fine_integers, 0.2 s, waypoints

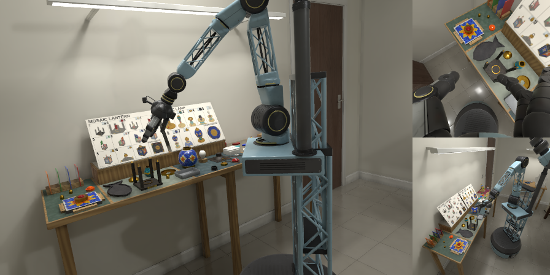R 611 91 285, 56 6 -82, 13 -99 2, 83, tips 0 -61 176, 30 125 157, 0 46 178, -30 125 157. Base. Camera 64 1252 502, 23 -95 -20, -97 -21 -9
61066,9065,28522,-29754,-2096,-9253,8348,0,-6081,17599,3034,12454,15718,0,4597,17773,-3034,12455,15718,0,0,0

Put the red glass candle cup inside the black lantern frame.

61954,2970,28226,-29839,-454,-9692,6537,0,-5181,17599,3034,12470,15704,0,3397,17773,-3034,12470,15704,0,0,-1
